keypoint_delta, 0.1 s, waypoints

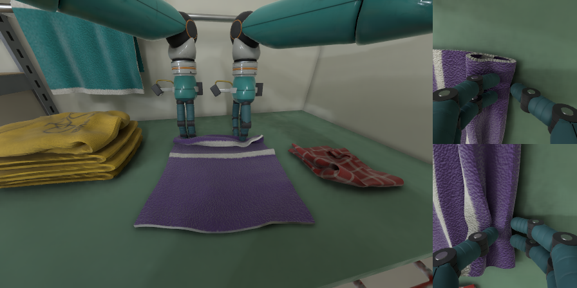R 70 181 367, 1 99 -14, -5 14 99, 13, tips 0 -16 145, 12 15 147, -12 13 147. L -75 180 376, 2 99 -14, -3 14 99, 13, tips 0 15 146, 12 -14 147, -12 -16 147. Base. Head 0 30. Camera 1062, 0 50 87, 100 0 0

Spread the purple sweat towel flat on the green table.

R501503496497502511498499492t500505500i500495500m500494499 L500501499500499489500501508t500495500i500505500m500506500 B500500500 E496495
